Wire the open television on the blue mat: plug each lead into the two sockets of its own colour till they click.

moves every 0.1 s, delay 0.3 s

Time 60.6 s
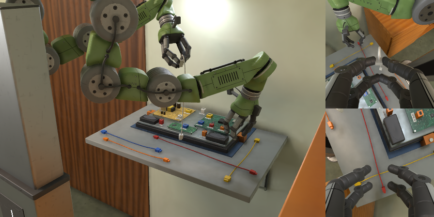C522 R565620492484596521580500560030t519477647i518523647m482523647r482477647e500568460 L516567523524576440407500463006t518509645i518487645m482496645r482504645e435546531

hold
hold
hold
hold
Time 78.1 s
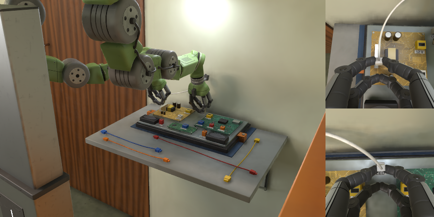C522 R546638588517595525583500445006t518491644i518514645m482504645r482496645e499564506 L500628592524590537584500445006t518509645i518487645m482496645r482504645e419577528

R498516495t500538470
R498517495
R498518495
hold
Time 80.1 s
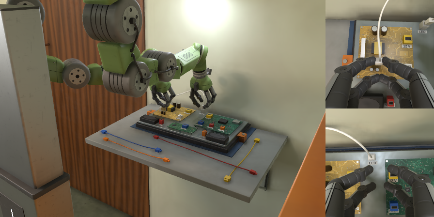C522 R548626579517595525583500444028t518479645i518523647m482518647r482483646e498563497 L506628581524590536584500445006t518509645i518487645m482496645r482504645e421577525

R513483477 L507509487
R508486484 L503508492
R503492491
hold
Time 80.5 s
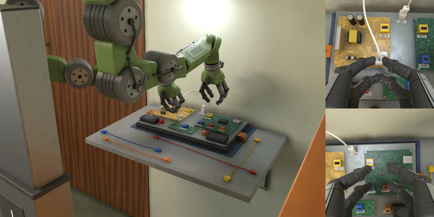C522 R558616563516596525583500445029t518478646i518523646m482522647r482478646e499562488 L515630568524590536583500445006t518509645i518487645m482496645r482504645e426576522

L499500500
hold
hold
hold
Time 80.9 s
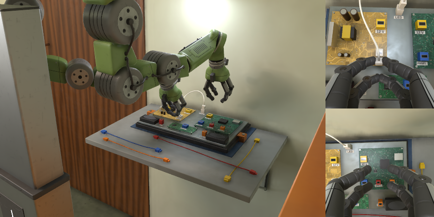C522 R561612559516596525583500444029t518478646i518523646m482522647r482478646e500561486 L516632566524590536583500444006t518509645i518487645m482496645r482504645e426576521

R498499500
hold
hold
hold
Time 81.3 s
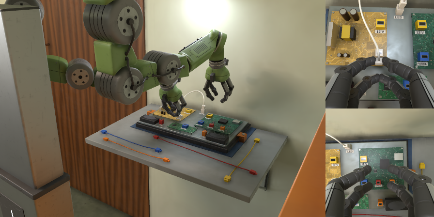C522 R561612559516596524583500444029t518478646i518523646m482522647r482478646e500561486 L516632566524590536583500444006t518509645i518487645m482496645r482504645e426576521

hold
Re500494501 L502501505503500498500e501496500
L505503509506500496500
L506505510507501496500
R498500499 L504507507506501496500
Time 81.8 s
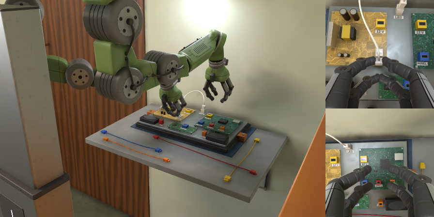C522 R561612559516596524583500444029t518478646i518523646m482522647r482478646e500561486 L516632566525590537583500444006t518509645i518487645m482496645r482504645e426576521

L503505505
L500506503502500498500
L499505502
L499506500
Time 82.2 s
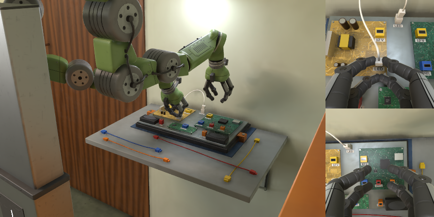C522 R561612559516596524583500444029t518478646i518523646m482522647r482478646e499560486 L519635570530585544583500444006t518509645i518487645m482496645r482504645e426577521

L501503498
L502502497
L500501499
L497501500i499554449
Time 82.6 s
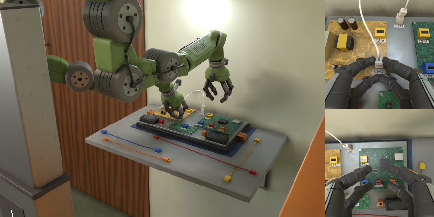C522 R560612559516596524583500444029t518478646i518523646m482522647r482478646e499560486 L519637571531584545583500444006t518509645i518487645m482496645r482504645e426578521

L495501502
L494502502
L496502500498500502500
L497503498494500504500
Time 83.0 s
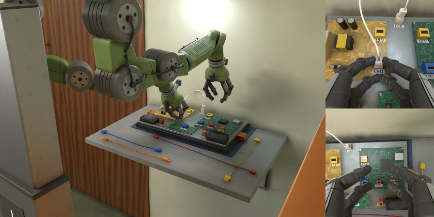C522 R560612559516596524583500444029t518478646i518523646m482522647r482478646e499560486 L519637571531584545583500444006t518509645i518487645m482496645r482504645e426578521

L497503497490500507500
L496504497487500509500
L497505498487500510500
L496506497488500509500
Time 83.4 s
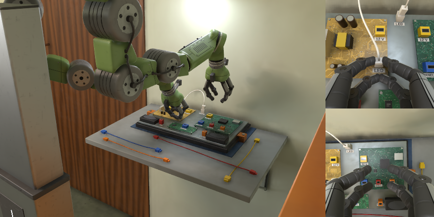C522 R560612559516596524583500444029t518478646i518523646m482522647r482478646e499560486 L519637571528587541583499444006t519509645i518487645m482496645r482504645e427577522

L496505499492500505500
L496506499
L495507498
L494509498
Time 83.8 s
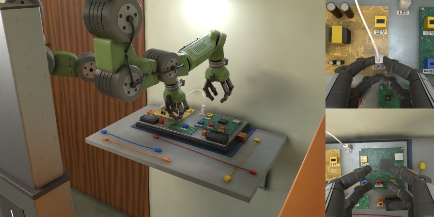C522 R561612559516596524583500444029t518478646i518523646m482522647r482478646e499560486 L519638570518595526583500444006t519509645i518487645m482496645r482504645e434571527

L494510499
L494511498499500502500
hold
hold
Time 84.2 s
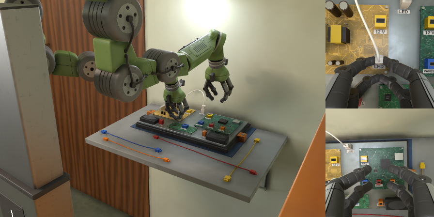C522 R560612559516596524583500444029t518478646i518523646m482522647r482478646e499560486 L519638570518595525583499444006t519509645i518487645m482496645r482504645e435571527

Rt500498500i500501500m500502499r500498500 L496506500t499468479i500546466m500541465r500459465
Rm500502499 L498502501t500488494i500519492m500517491r500483491
Rm500502500 L499501501t500501500i500500501m500500501r500500501
R498499499 L498500499t500501500i500499500m500499500r500501500
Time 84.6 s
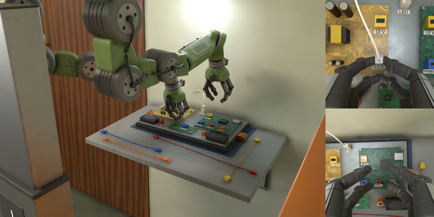C522 R560612559516596524583500444029t518478646i518523646m482522647r482478646e499560486 L519638570518595526583499444006t519509645i518487645m482496645r482504645e435571527

R492501495497497501500 L493496491498501502500t500501500i500499500m500499500r500501500
R483504489494493503500 L486490480498503502500t500501500i500499500m500499499r500501499
R472506482490487505500 L477482470497505503500t500505500i500495500m500494500r500506500
R463508476487482507500 L468479464495508504500t500512500i500489500m500485500r500515500
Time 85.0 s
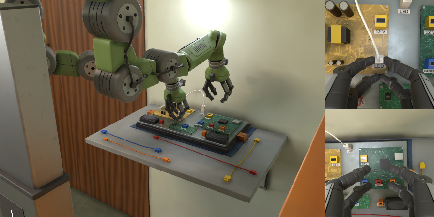C522 R560612558516596524583500445031t518476646i518524646m482524646r482476646e499560485 L518638570517596525583500444012t519512646i518485646m482493646r482507646e436570528

R458509473486478506500 L463479468494509505500t500510501i500491501m500485501r500515501
R457510473488476504500 L460482476494510506500i500495501
R457511473490474502500 L460485485494511506500i500499500
R458512473492473501500e488502491 L460488493493511506500i500501500e478502497
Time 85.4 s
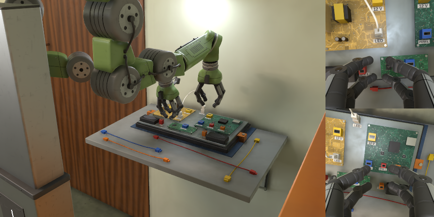C522 R548616550505599511593500464032t518476646i518524646m482524647r482476646e496559484 L508631557514597518577500436026t519520646i518478646m482484646r482516646e427570522

R459512474494473501500 L460490499494511507500e482507500
R460512474496473500500 L461492505495510507500m500499500r500501500e485507501
R461512475496473500500 L462493510495509507500e488504502
R463512477494473499500 L464494515495508506500e491504504
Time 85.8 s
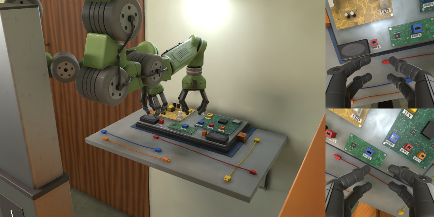C522 R530620538501600498600499502032t518476646i518524646m482524647r482476646e487560477 L491625551509599508566500425032t519524647i518476647m482477646r482523646e415569519

R465512479491475497500 L468495520497507505500e493502505
R467512482489476495500 L471496523498506505500e495500505
R470511486487478493500 L475497526
R473511488485480490500 L478498528
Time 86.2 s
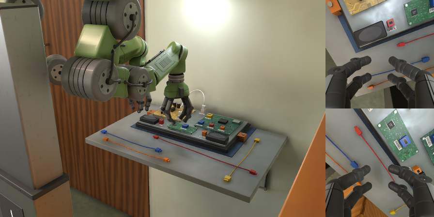C522 R514625528505600492591499541032t518476646i518524646m482524647r482476646e477567465 L476622556501600501556500417031t519524647i518476647m482476646r482524646e408572520

R475510489485482487500 L482498529
R477510491485483486500 L486498531
R482511492487486487500 L490499530
R486510495489489488500 L494498527
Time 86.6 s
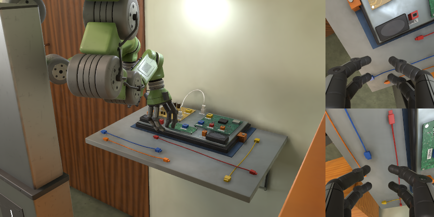C522 R502630522523595476574499567032t518476646i518524646m482524647r482476646e472569461 L465621568498600499552500415031t519524647i518476647m482476646r482524646e406572522

R490509496492492490500 L497498522
R493506498495494493500 L499498517
R496503498 L499499508
hold
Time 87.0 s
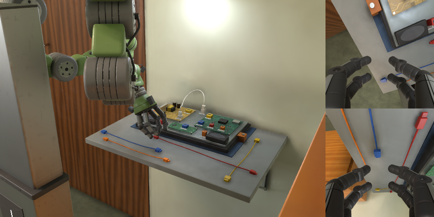C522 R496634519546582467559500581032t518476646i518524646m482524647r482476646e470571463 L462621580498600499552500415031t519524647i518476647m482476646r482524646e408571527

R499500498500500500500
hold
hold
L500500500
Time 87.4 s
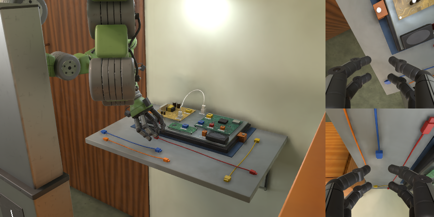C522 R495635519551579466556500583032t518476646i518524646m482524647r482476646e469572464 L462620584497600499552501415031t519524647i518476647m482476646r482524646e410571530

R501500500
R501500499
hold
Re500518499
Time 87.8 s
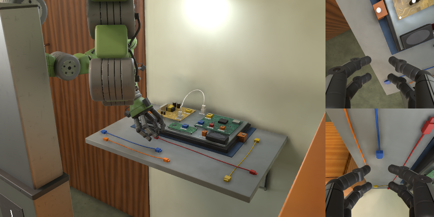C522 R494635519551579466556500583032t518476646i518524646m482524647r482476646e469572464 L462620584498600500552501415031t519524647i518476647m482476646r482524646e410571530

hold
hold
R500505499498500496500
R501511499495500491500
R501514499492501488500
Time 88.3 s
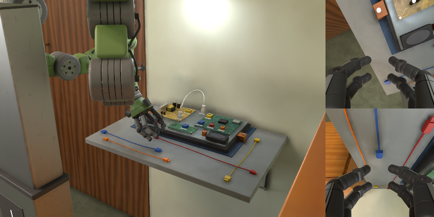C522 R495635519551579466556500583032t518476646i518524646m482524647r482476646e469572464 L462620584498600500552501415031t519524647i518476647m482476646r482524646e410571530

R500515499490501486500e493510526 Le500499500
R500515499491500486500
R500513499493499489500
R500511498496500493500
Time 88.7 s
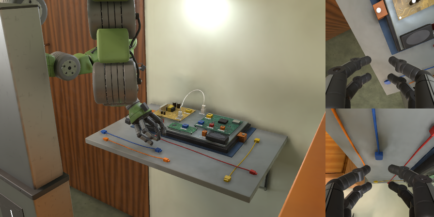C522 R496640518561568459556500583032t518476646i518524646m482524647r482476646e468574470 L462620584497600500552501415031t519524647i518476647m482476646r482524646e410571530

R500510498498500496500
R500508498499500498500
R500505498
R500502499
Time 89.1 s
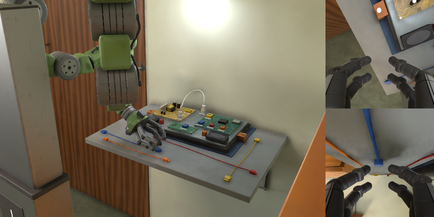C522 R496645518570554453556500583032t518476646i518524646m482524647r482476646e465577479 L462621584498600500552501415031t519524647i518476647m482476646r482524646e410571530

hold
hold
hold
R499499499500502500500t500504500i500496500m500495500r500504500
R499499499500504501500
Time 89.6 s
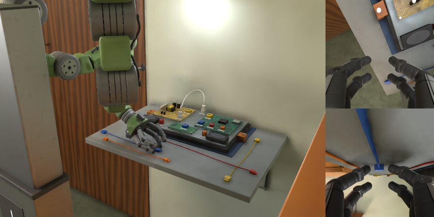C522 R496647518570553452556500583032t518476646i518524646m482524647r482476646e465578480 L462620584498600500552501415031t519524647i518476647m482476646r482524646e410571530

Rt500504500i500496500m500495500r500504500
Rt500504500i500496500m500495500r500504500
R500500499t500504500i500496500m500495500r500504500
Rt500504500i500496500m500495500r500504500
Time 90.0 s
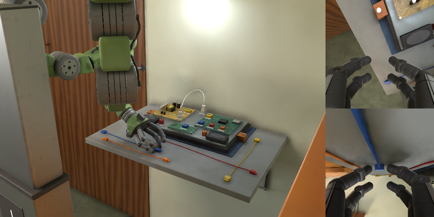C522 R496647518568553450559500581025t518479646i518520646m482520647r482479646e465578482 L462620584498600500552501415031t519524647i518476647m482476646r482524646e410571530

Rt500504500i500496500m500495500r500504500
Rt500504500i500496500m500495500r500504500
Rt500499500i500501500m500495500r500504500
Rt500499500m500495500r500504500
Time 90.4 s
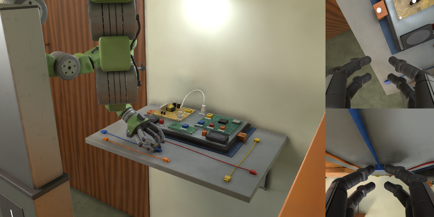C522 R496647518568553450559500581016t518484646i518516646m482515647r482484646e465578482 L462620584498600500552501415031t519524647i518476647m482476646r482524646e410571530

Rm500495500r500504500
Rm500495500r500504500
Rm500495500r500504500
Rr500505500
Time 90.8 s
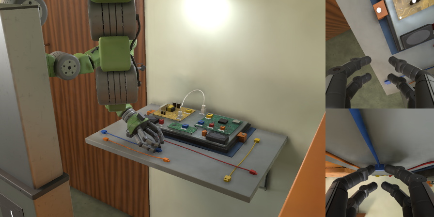C522 R496647518568553450559500581017t518484647i518517647m482509647r482488646e465578482 L462620584498600499552501415031t519524647i518476647m482476646r482524646e410571530

Rr500505500
Rt500509497i500488496m500487494r500512495
Rt500526486i500464479m500464474r500534476
Rt500539473i500449458m500450450r500548453
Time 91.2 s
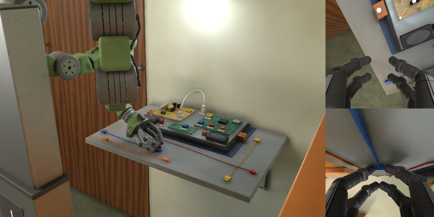C522 R496647518568553450559500581017t518484647i518517646m482506647r482492647e465578482 L462620584498600500552501415031t519524647i518476647m482476646r482524646e410571530

Rt500541468i500447451m500448442r500551445
Rt500540469i500447452m500449443r500550447
Rt500539471m500449444r500549448
R500499499t500538472
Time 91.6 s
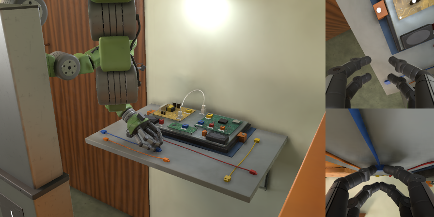C522 R496647518568553450559500581010t518488645i518514645m482503646r482495645e465578482 L462620584498600499552501415031t519524647i518476647m482476646r482524646e410571530

R500497499501500501500 L499499496500501499500
R500494499503500503500 L498500493500502498500
R501490498506500507500 L495501491500504499500
R501486497509500511500 L491503489499505501500
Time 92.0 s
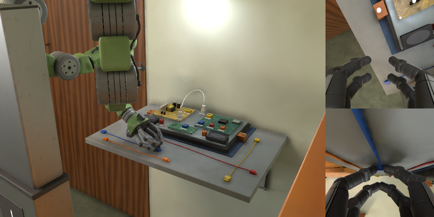C522 R496647518568553450559500581009t519489644i518514645m482504646r482495645e465578482 L462620584498600499552501415031t519524647i518476647m482476646r482524646e410571530

R502482499511499516500 L487504486499508502500
R503479502513498519500 L483506483499510502500
R504479506514497520500 L482506482499511502500
R505481509513495520500 L481506483499512501500
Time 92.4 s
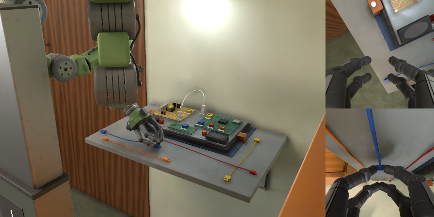C522 R496643518560567456559500581009t519489644i518514645m482504646r482495645e467576474 L459622580498600499547500412031t519524647i518476647m482476646r482524646e407572527

R505484512512493520500 L480505483500513500500
R505486515512492520500 L480505483500514500500
R504489517512492520500 L481506484500514501500
R503490518511491521500 L482506484500513502500
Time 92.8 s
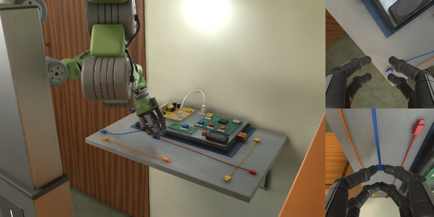C522 R497635522538589475554500584009t519489644i518514645m482504646r482495645e470572461 L451624573496600498530500405031t519524647i518476647m482476646r482524646e401574521

R502493518510490521500 L484506485499513503500
R502494519509491521500 L486507485499513505500
R501496518509491522500 L488507486500513509500
R499497518508492522500 L490508487500513511500
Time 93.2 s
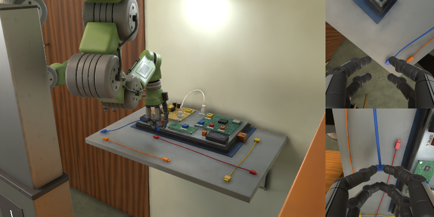C522 R498631530510599495542500591009t519489644i518514645m482504646r482495645e472572458 L443627566495600500510500401031t519524647i518476647m482476646r482524646e393576513

R498500515508493523500 L493509488500512513500
R497500513507494523500 L495510488501511515500
R497501509506495521500 L498509490502509514500
R497501506505497518500 L500509492502507511500
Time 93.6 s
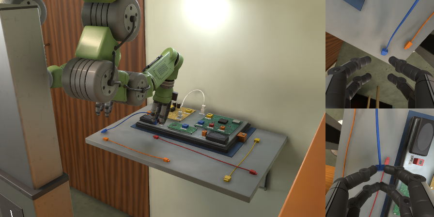C522 R497629538478597506530501595009t519489644i518514645m482504646r482495645e476571464 L438630561482598502491500400031t519524647i518476647m482476646r482524646e390577511

R497502502504499514500 L501508494502505508500
R497501500503500509500 L501506495501504506500
R498501499502500505500
Ri500447451
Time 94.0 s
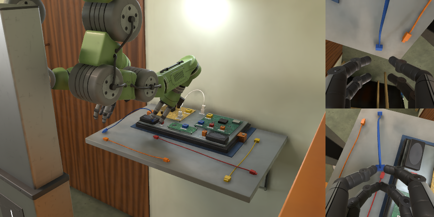C522 R496630542450586512524501597009t519489644i518514645m482504646r482495645e483570471 L437634557464593508478500402031t519524647i518476647m482476646r482524646e393577512

L499500499
hold
hold
hold
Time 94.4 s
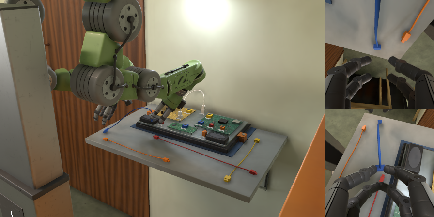C522 R495630543444582514524500597009t519489644i518514645m482504646r482495645e485570472 L437635557461591509476499403031t519524647i518476647m482476646r482524646e395577513

L499508501500500497500
L498516502500501494500
L497519503499501492500
L497519504498501491500
L497516503499501493500
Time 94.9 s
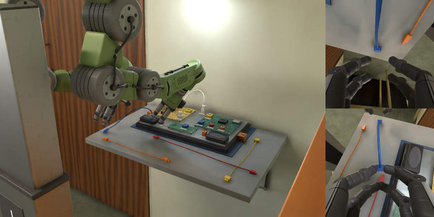C522 R495630543444582514524500597009t519489644i518514645m482504646r482495645e485570472 L437638557463593509476500403031t519524647i518476647m482476646r482524646e394578513

L498512501
L499508499500500499500
L500505499
hold
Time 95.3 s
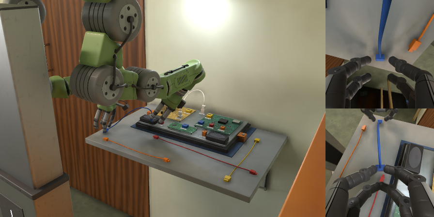C522 R495630543444582514524500597009t519489644i518514645m482504646r482495645e485570472 L436646559473596508474500403031t519524647i518476647m482476646r482524646e390583510

hold
R499499499
hold
Lt499496500i500503500m500503500r500497500
L500499500499499500500t499494500i500505500m500505500r500495500
L500499500499498500500t500494500i500505500
